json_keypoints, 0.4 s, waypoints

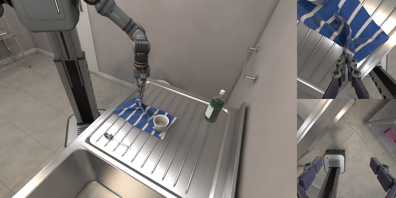R 642 -216 201, 0 0 -100, 0 -100 0, 106. L 451 386 85, 12 -3 -99, -12 -99 2, 2. Camera 1059 226 601, -71 24 -67, 28 96 5
{"right": {"points": [641.7, -215.5, 320.7, 641.5, -152.7, 200.6, 641.5, -278.7, 200.8]}, "left": {"points": [437.2, 389.4, 204.1, 450.0, 374.7, 85.2, 452.6, 396.8, 84.8]}}

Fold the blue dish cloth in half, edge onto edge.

{"right": {"points": [641.5, -215.5, 320.7, 641.4, -152.6, 200.6, 641.4, -278.5, 200.7]}, "left": {"points": [433.9, 364.5, 217.8, 450.9, 351.4, 99.3, 449.2, 371.4, 98.6]}}
